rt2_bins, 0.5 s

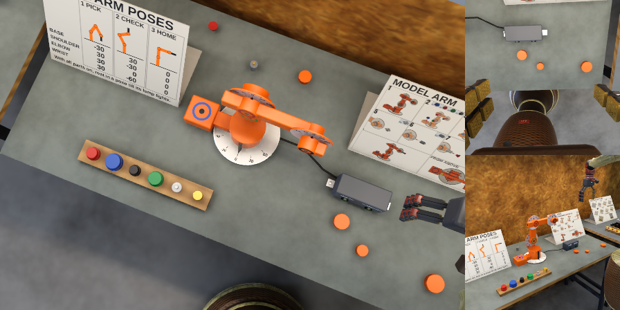R 577 -116 456, 0 0 -100, 0 -100 0, 132. Base. Camera 405 253 1417, 16 6 -99, 36 -93 0

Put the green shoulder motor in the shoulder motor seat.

0 124 153 115 128 128 130 77 128 128 128
